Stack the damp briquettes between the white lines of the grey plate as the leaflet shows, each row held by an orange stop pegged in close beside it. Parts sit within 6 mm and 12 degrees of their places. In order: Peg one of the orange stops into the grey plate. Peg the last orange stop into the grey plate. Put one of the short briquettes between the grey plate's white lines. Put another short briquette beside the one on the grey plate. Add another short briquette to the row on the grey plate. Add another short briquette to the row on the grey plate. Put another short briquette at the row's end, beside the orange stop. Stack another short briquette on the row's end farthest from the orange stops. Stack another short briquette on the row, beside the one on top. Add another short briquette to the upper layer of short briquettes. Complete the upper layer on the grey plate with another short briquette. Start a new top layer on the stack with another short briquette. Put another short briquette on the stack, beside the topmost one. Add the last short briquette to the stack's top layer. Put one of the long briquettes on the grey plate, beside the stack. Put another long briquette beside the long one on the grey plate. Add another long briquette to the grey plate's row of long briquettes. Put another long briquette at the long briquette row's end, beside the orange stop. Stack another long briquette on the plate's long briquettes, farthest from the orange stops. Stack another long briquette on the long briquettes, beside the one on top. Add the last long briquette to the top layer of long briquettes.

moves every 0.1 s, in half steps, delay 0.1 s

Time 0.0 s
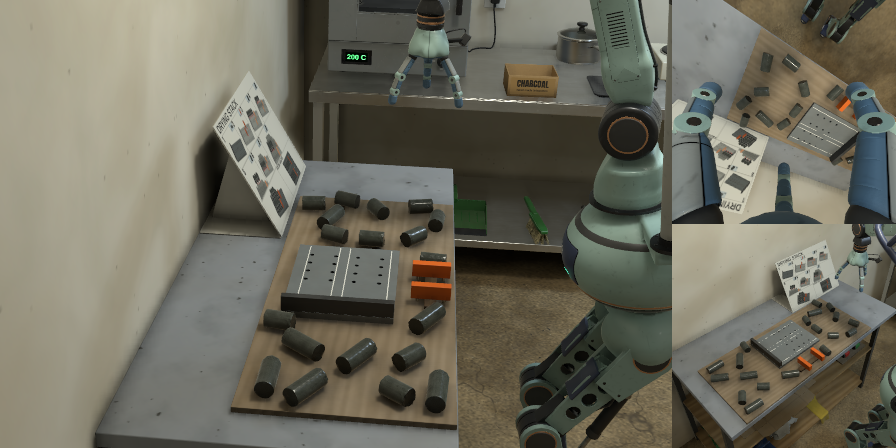C526 R556665741500600500489500401142t500418647i571541647m429541647e634577711

hold
B500502500
B501506500
B502512500
B503518500
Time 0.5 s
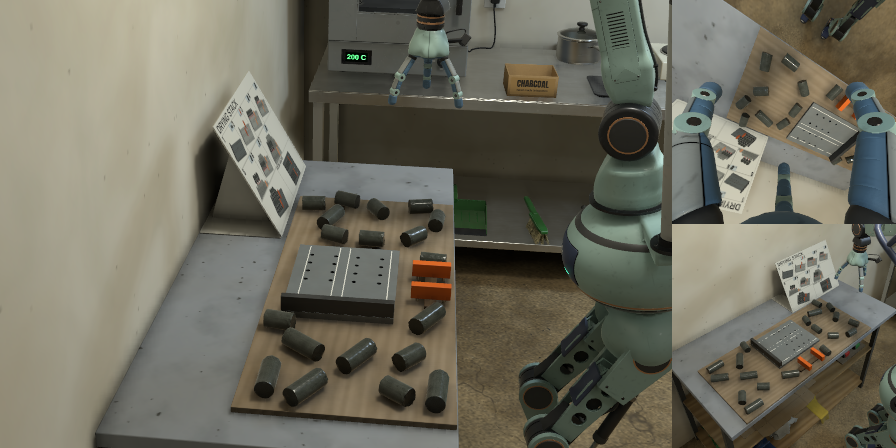C526 R556665740500600499489499401142t500418647i571541647m429541647e633577710

B504524500
B505528500
B505532500
B505534500
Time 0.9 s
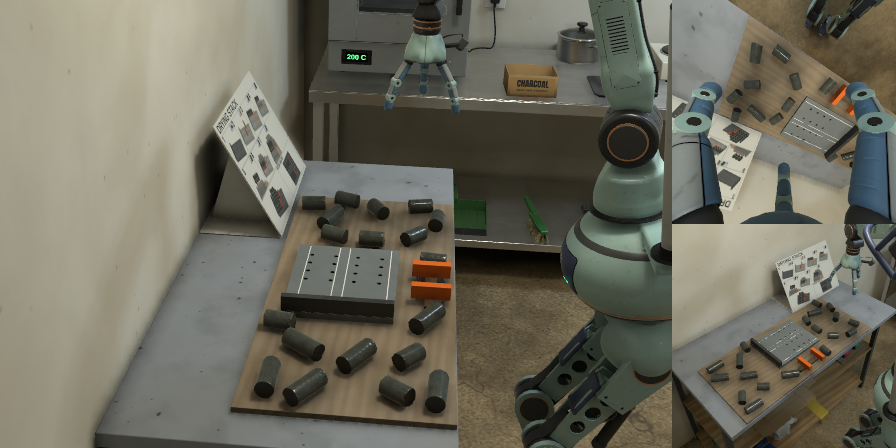C526 R553665729500600500489499401142t500418647i571541647m429541647e631577700

B506535500
B506535501
B505534501
B505532500
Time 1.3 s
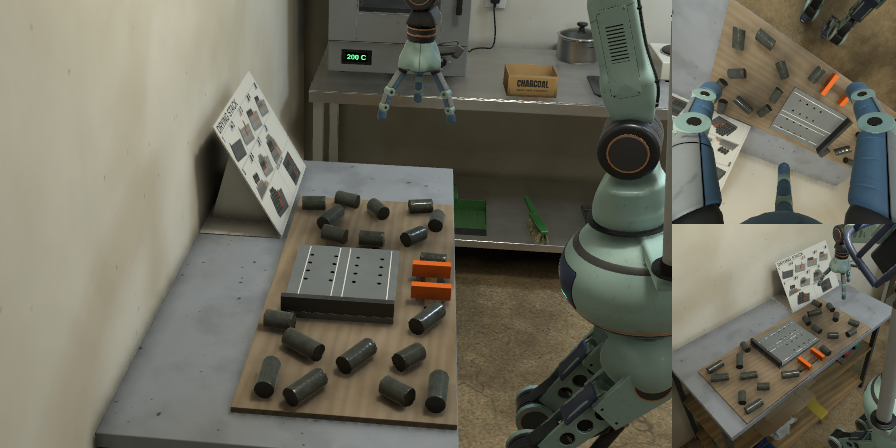C526 R549665714500600500489500401142t500418647i571541647m429541647e627577686

B505530500
B504526500
B503521500
B503515500
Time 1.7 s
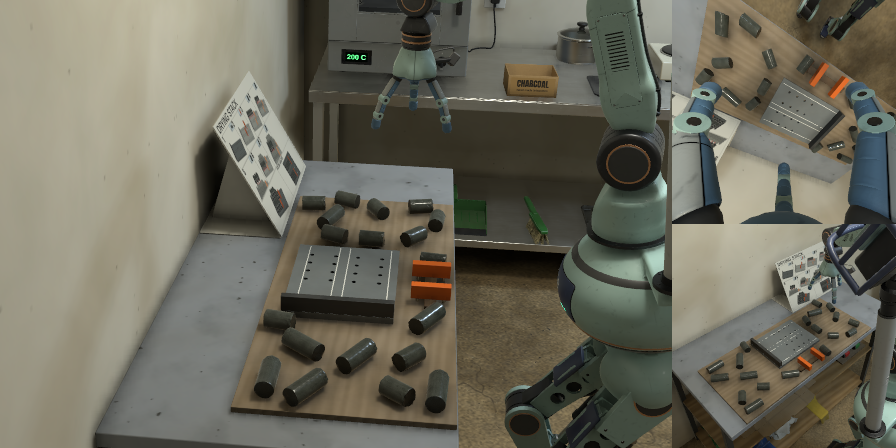C526 R546665703500600500489500401142t500418647i571541647m429541647e623577673

B502509500
hold
hold
hold
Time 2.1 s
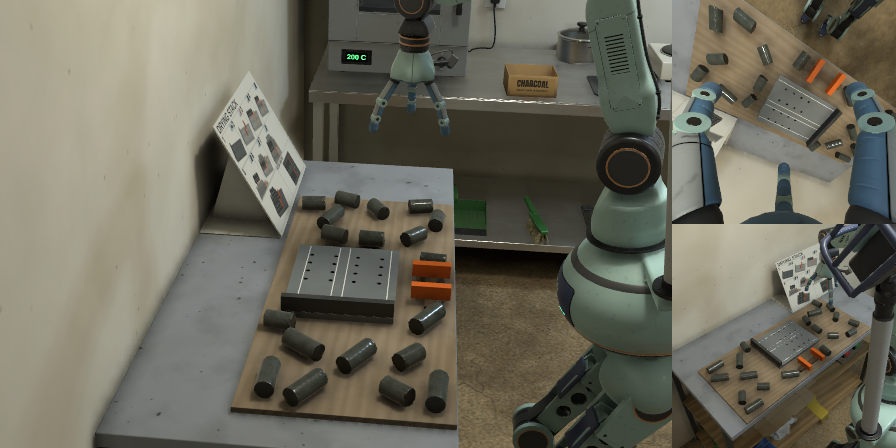C526 R545665698500600500489500401142t500418647i571541647m429541647e622577668

hold
hold
R510508479t500507500i494497500m506497500
R520520459t500512500i490494500m510494500
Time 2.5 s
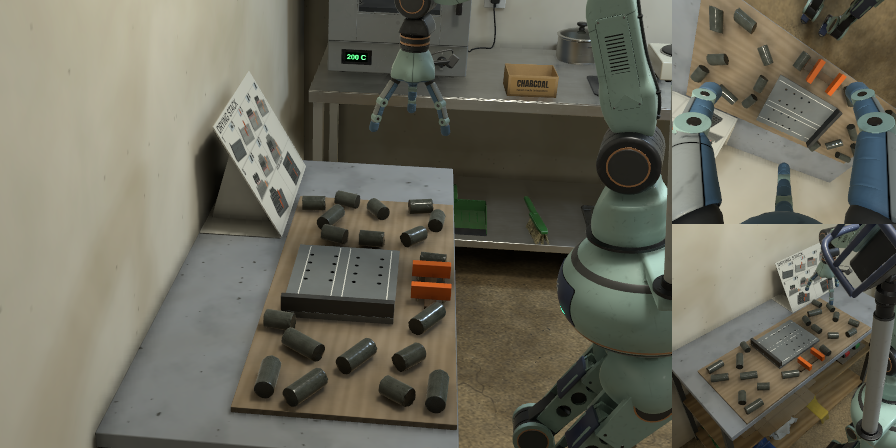C526 R545665699500600500489500401142t500418647i571541647m429541647e622577669

R526542446t500511500i490494500m510494500
R529568440t500509499i491495499m509495499
R529596440t500506500i491495500m509495500
R526612446t500505500i490495500m510495500
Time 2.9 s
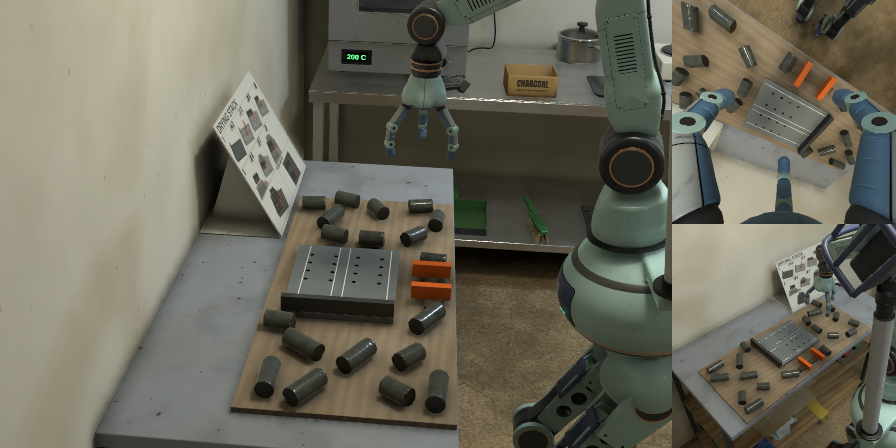C526 R550674688500600500489500401119t500432647i559534647m441534647e626576666

R522622453t500505500i490494500m510494500
R519624463t500507500i490494500m510494500
R515628471t500508500i490494500m510494500
R511624478t500508500i490494500m510494500
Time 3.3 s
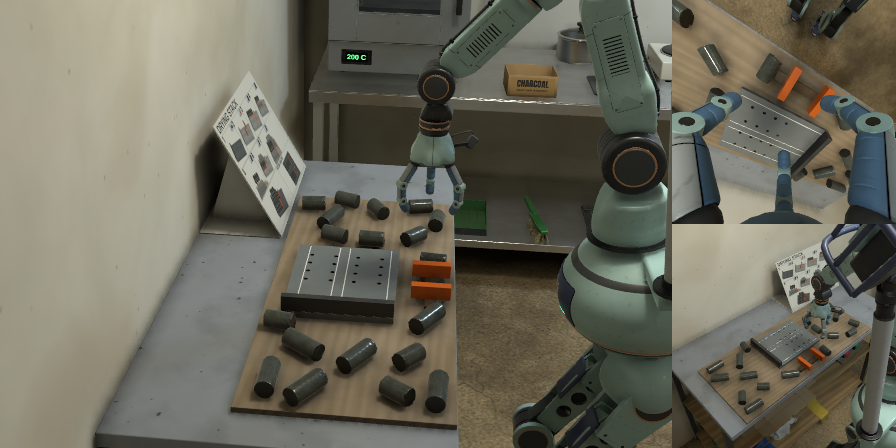C526 R555703677500600500489500401093t500441647i545526647m455526647e617579667

R508608485t500508500i490494500m510494500
R504582493t500509500i490494500m510494500
R501544498t500508500i495497500m505497500
Rt500512500i495497500m505497500
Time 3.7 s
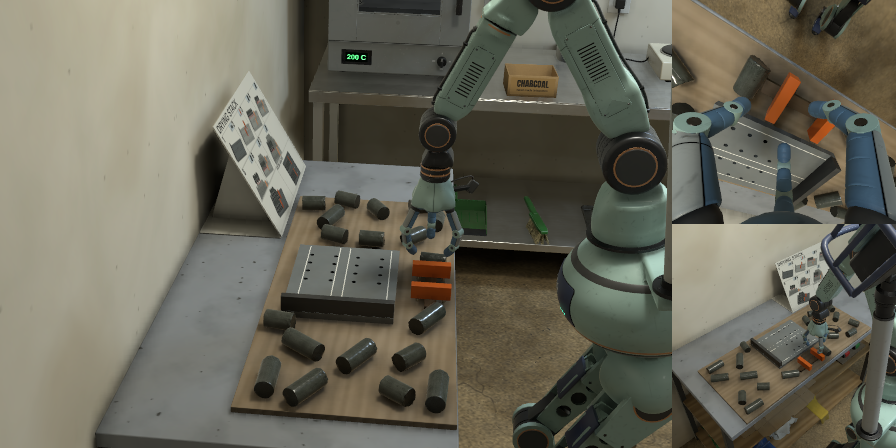C526 R557723674500600500489500401070t500450647i535520647m465520647e601586668

Rt500512500
R500500500t500502500i496497499m504497499
Rt500510497i484491495m516491495
R502504501t500503499i497499499m503499499
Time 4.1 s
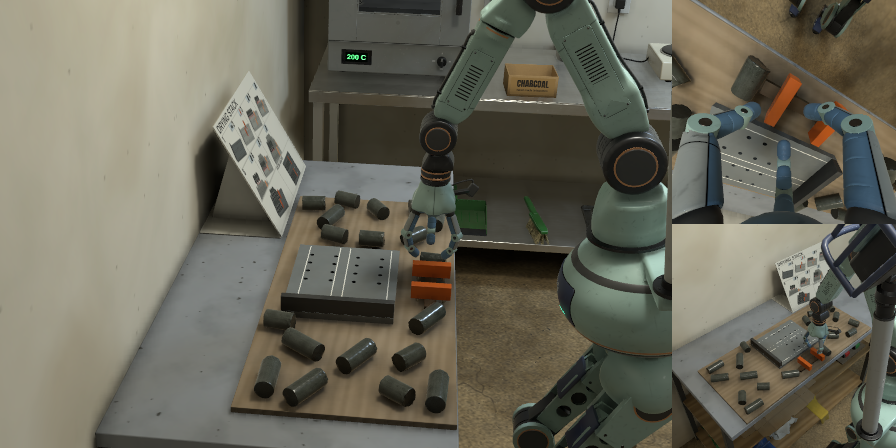C526 R557725674500600500489500401054t500461647i529516646m471516646e599587668

R506512502t500506499i497498499m503498499
R507522504t500500501i507504502m493504502
R504526501
R500530500
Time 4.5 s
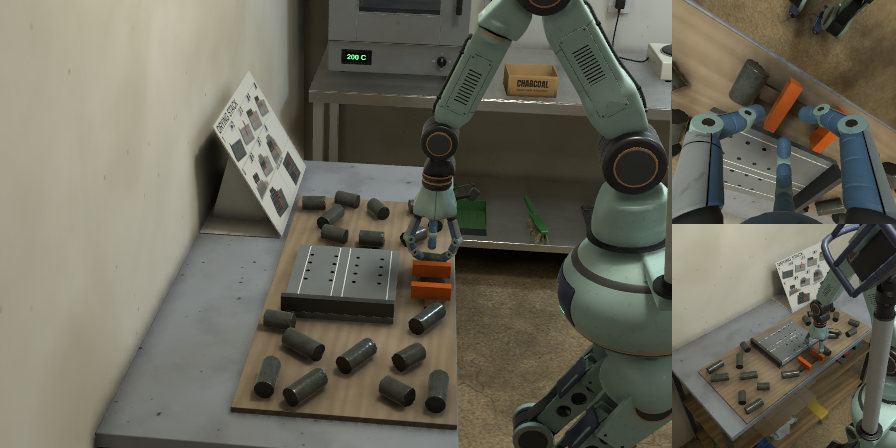C526 R558728675500600500489500401045t500467646i526515646m474515646e598588669

R500536500
R500536500
R500530500
R501520498
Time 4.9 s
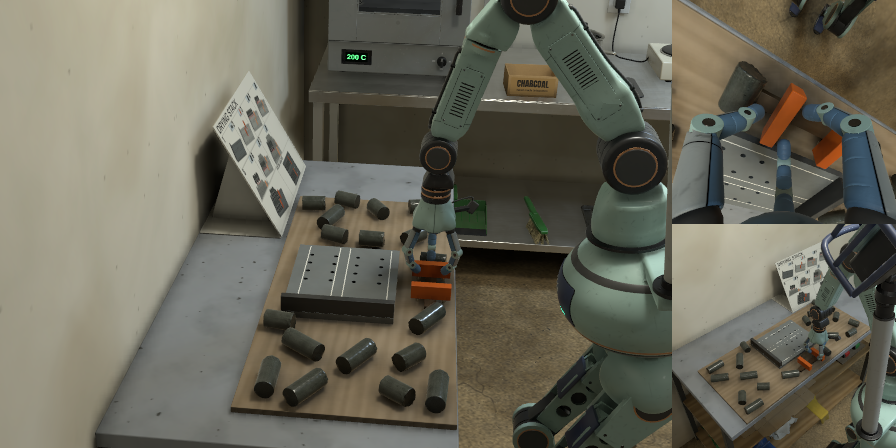C526 R558735675500600500489500401050t500467646i528516646m472516646e592593670

hold
R500502500
Rt500504500i497498500m503498500
Rt500511500i490494500m510494500
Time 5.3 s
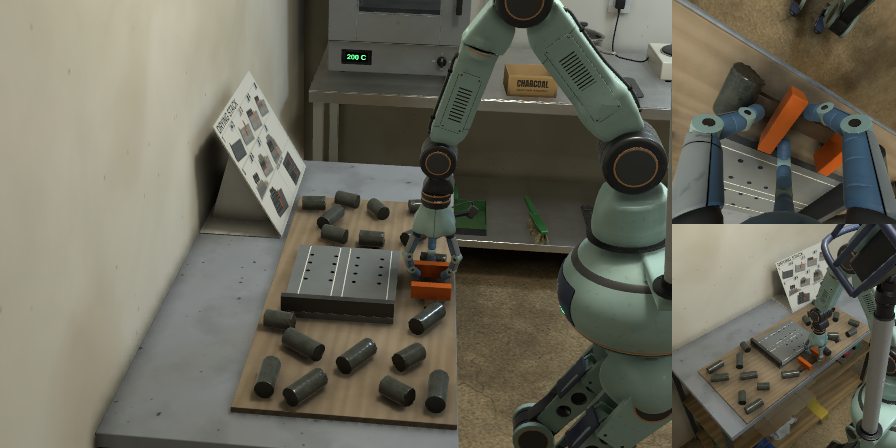C526 R558737675500600500489500401050t500467646i528516646m472516646e589594670

Rt500511500
Rt500511500i490494500m510494500
Rt500502500i497498499m503498499
Rt500504498i493496497m507496497
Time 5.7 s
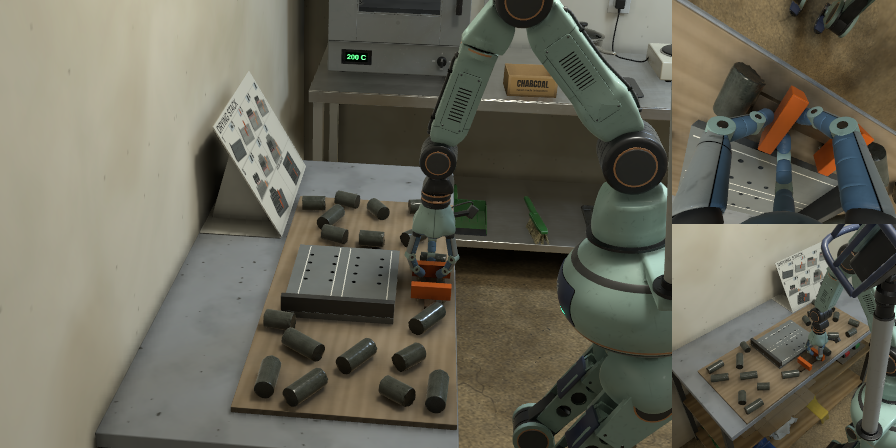C526 R558737675500600500489500401026t500479647i518510647m482510647e589594670

Rt500506497i492495496m508495496
Rt500507497
Rt500508497
Ri495496497m505496497
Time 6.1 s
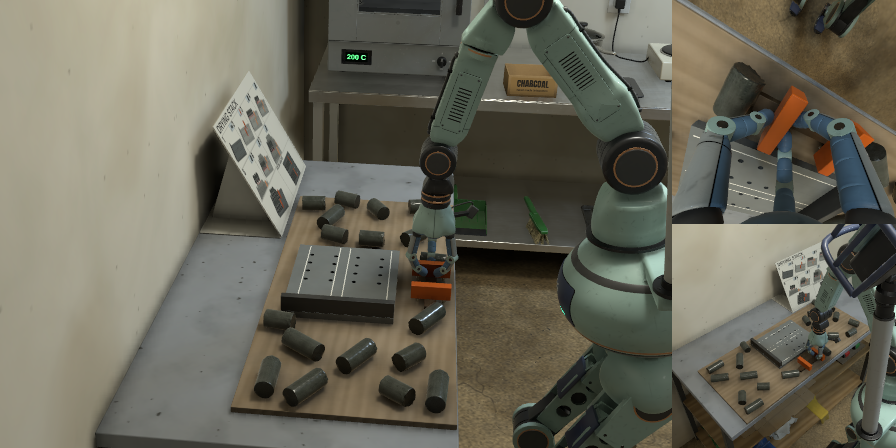C526 R558737675500600500489500401020t500479646i514509645m486509645e589594670

hold
hold
R500476500
R496456502
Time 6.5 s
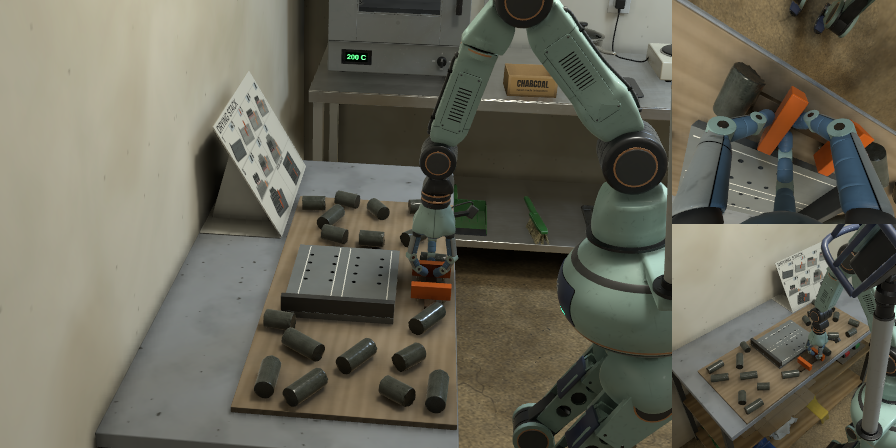C526 R558737675500600500489500401019t500480646i513509644m487509644e589594670

R467452508503500500500
R430464513
R398478517503500500500
R378492521503500500500
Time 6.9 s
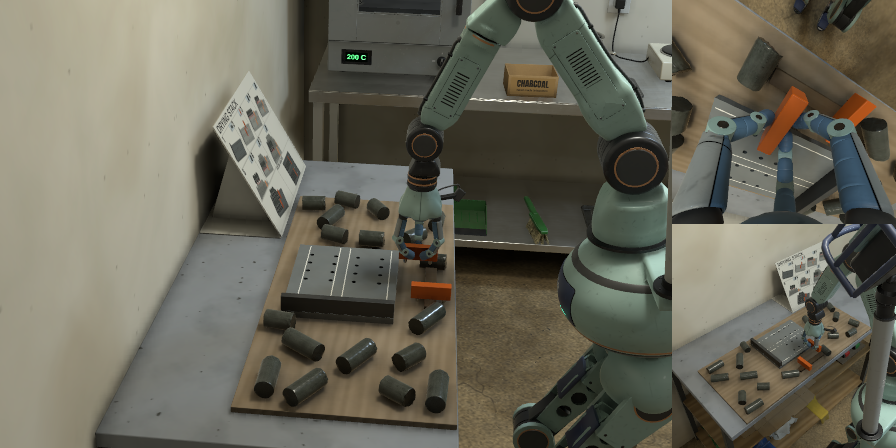C526 R550728676500600501489501401019t500480646i513509644m487509644e593591669

R372500521504500498500
R371502523506500500500
R374506523
R378512521503500503500
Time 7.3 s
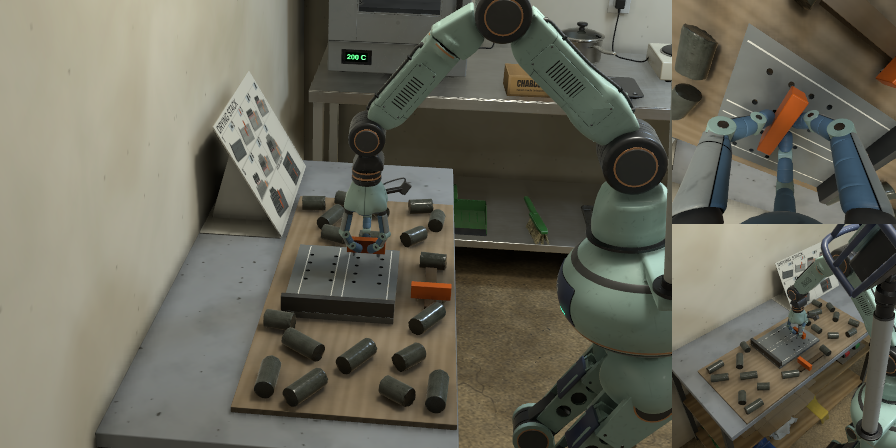C526 R520727682501600504489504401019t500480646i513509644m487509644e581602671

R402520518503500503500
R430524513503500503500
R462516507
R489504501502500501500
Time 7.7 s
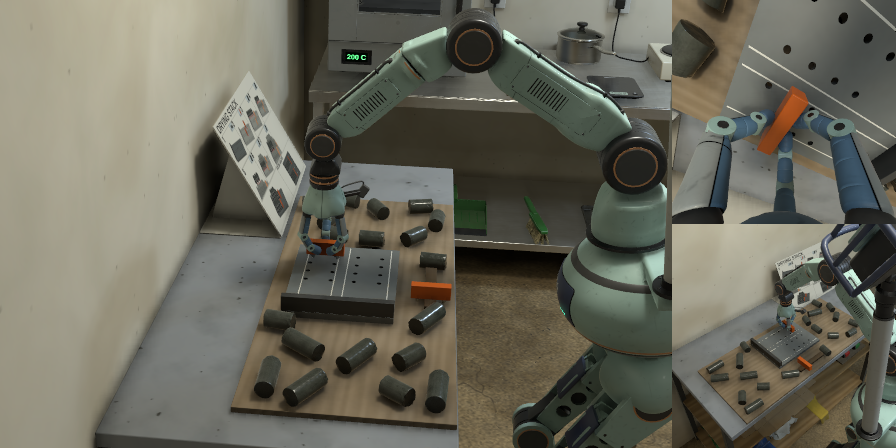C526 R502731685501600506489506401019t500480646i513509644m487509644e570616672

R500500500
hold
hold
hold
R501502498
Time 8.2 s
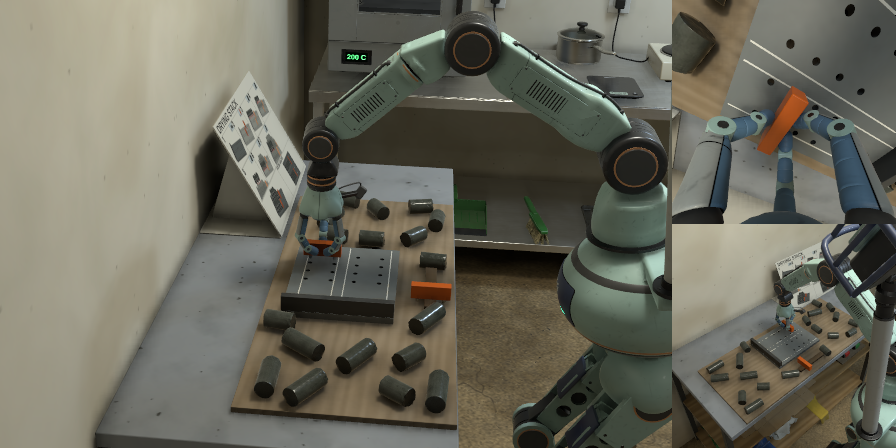C526 R500732685501600506489506401019t500480646i513509644m487509644e569617672

R498506496
R498508496501500498500
R500510497
R500512497
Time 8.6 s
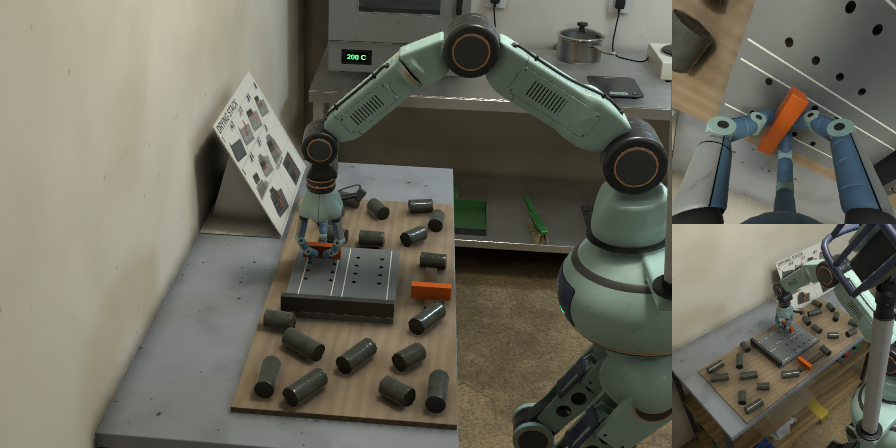C526 R500733685501600507489507401019t500480646i513509644m487509644e568618672

R500512500
R500510500
R500510500
R500510500
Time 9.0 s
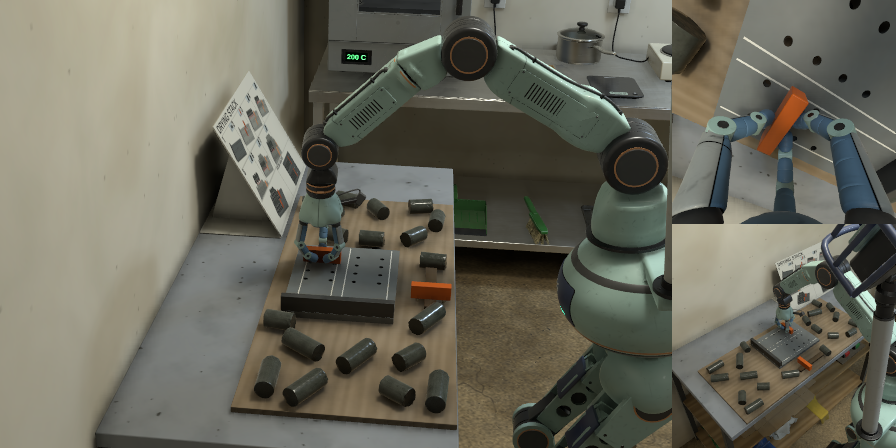C526 R500735685501600507489507401019t500480646i513509644m487509644e567620672

R500506500
hold
hold
Rt500505498i498497499m502497499
Rt500498500i505501501m495501501
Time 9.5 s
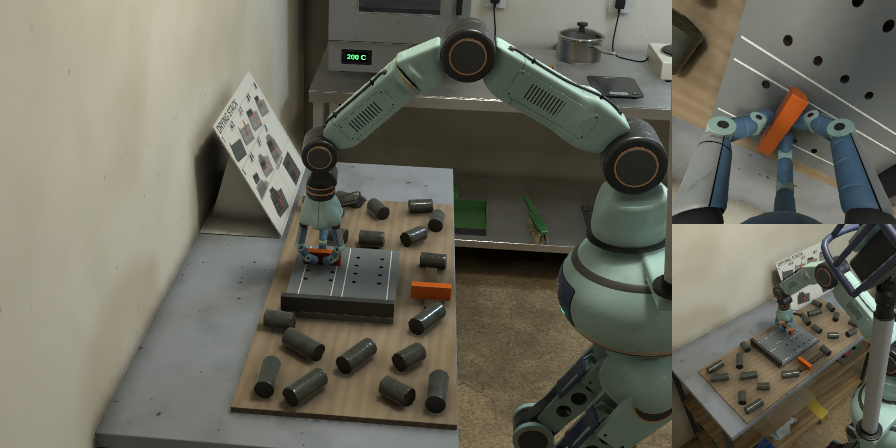C526 R500737685501600507489507401019t500480646i513509644m487509644e567620672

Rt500490500i513505502m487505502
R500502500t500488500i515507502m485507502
Rt500490501i512506502m488506502
R500500500t500496501i506503501m494503501
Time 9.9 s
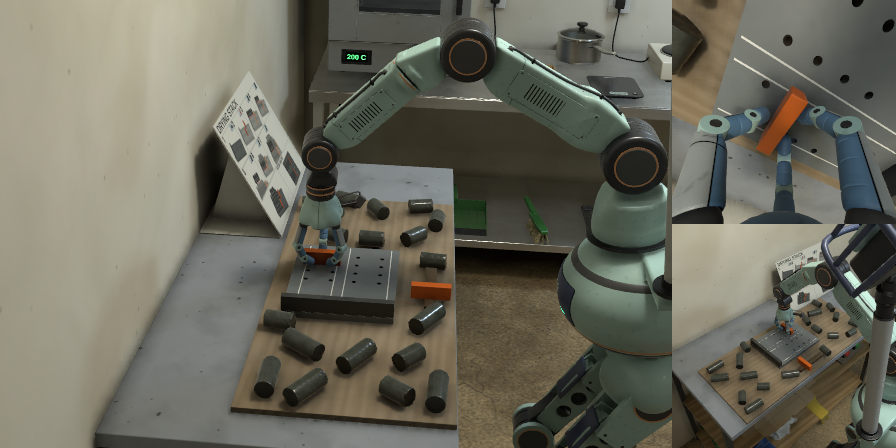C526 R500737685501600507489507401039t500471646i523513646m477513646e567620672

hold
hold
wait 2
R500480500
R504460498t500499500i501501500m499501500
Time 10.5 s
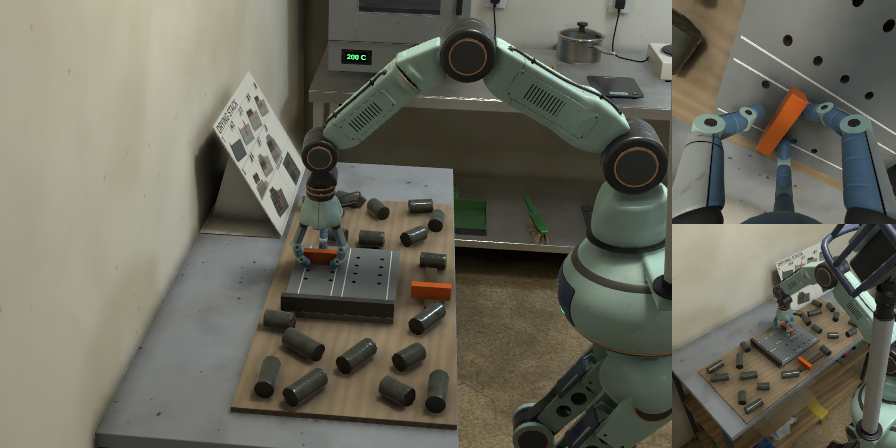C526 R500737685501600507489507401050t500467647i528516647m472516647e567620672

R522450487
R544454474497500500500
R571466458
R591478447497500500500
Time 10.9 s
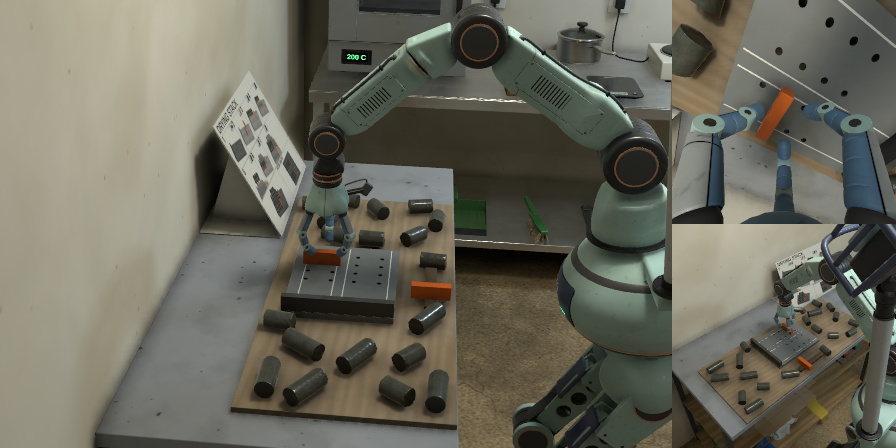C526 R505727682501600506489506401052t500466647i529517647m471517647e572612670

R600488441496500499500
R602494441496500499500
R602498441496502499500
R602500441496502499500
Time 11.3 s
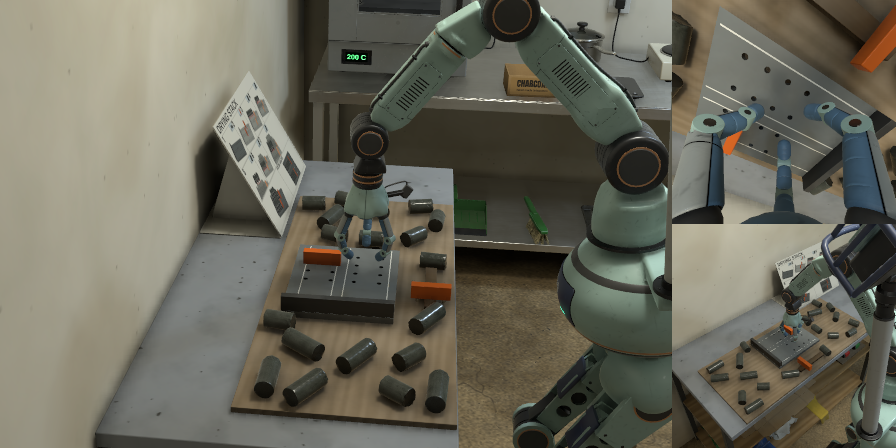C526 R526724670500600504489504401052t500466647i529517647m471517647e584598665

R601502442496500499500
R598506442496500499500
R579510455
R557514468496500499500
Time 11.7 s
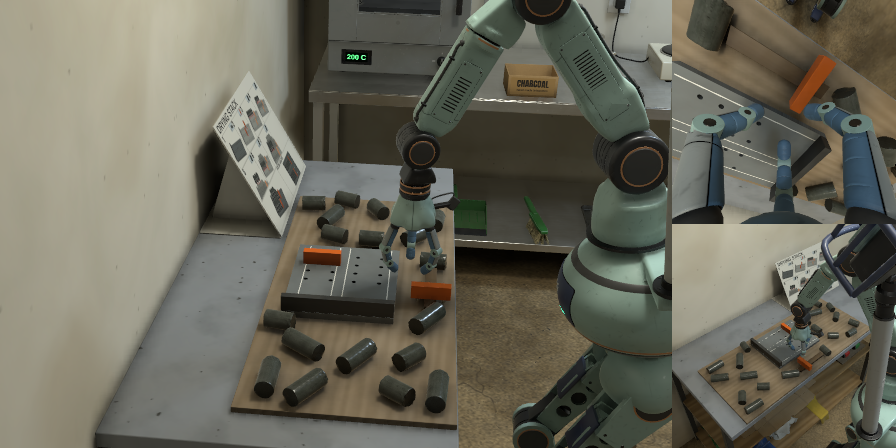C526 R548725657499600502488502401052t500466647i529517647m471517647e595590661

R529510483
hold
hold
hold
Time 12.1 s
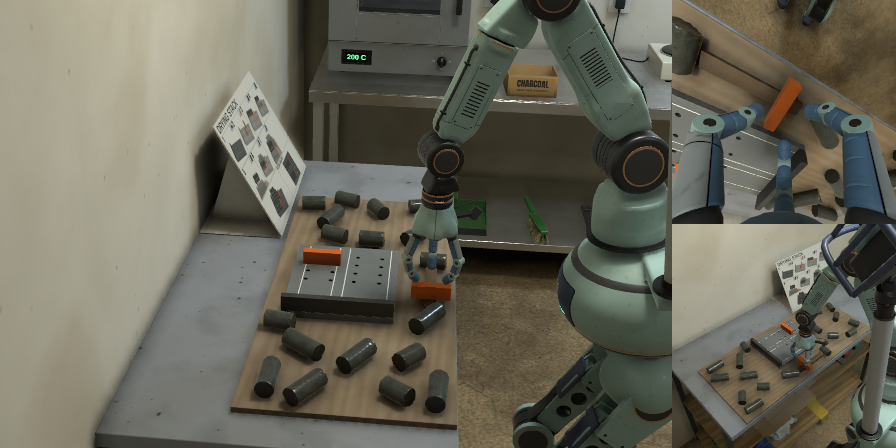C526 R555727652500600500488500401052t500466647i529517647m471517647e597589659

R502512501t500501500i499499500m501499500
R502526501500498500500
R502536501
R500538500
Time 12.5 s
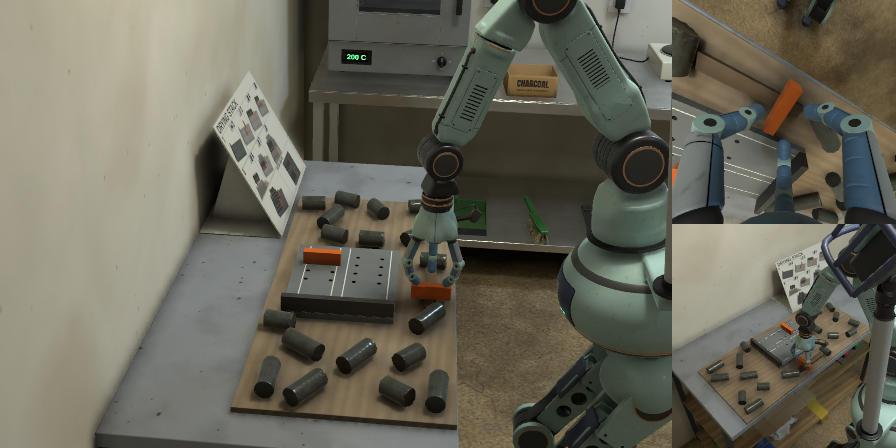C526 R556729653500600500488500401051t500466647i529517647m471517647e595590659

R500534500
R500526500
R500514500
hold
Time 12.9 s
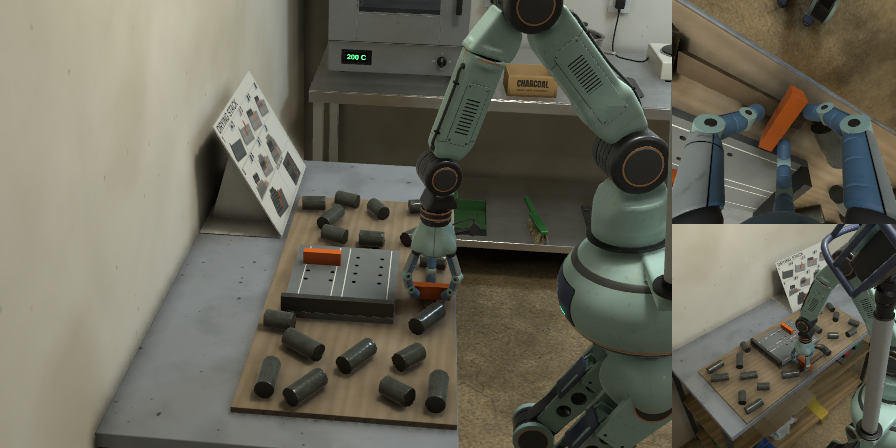C526 R556737653500600500489500401050t500467647i528516647m472516647e589594658

hold
Rt500507500i494497500m506497500
Rt500513500i489494500m511494500
Rt500513500i489494500m511494500
Rt500502499i497498499m503498499
